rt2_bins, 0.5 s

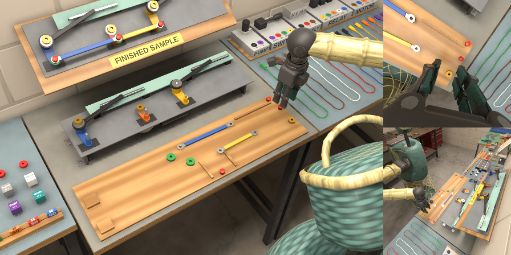R 591 -479 122, 6 -2 -100, 15 -99 3, 38. Camera -17 416 1120, 51 -42 -75, -61 -79 3

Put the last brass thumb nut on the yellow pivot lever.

0 103 107 83 134 135 165 169
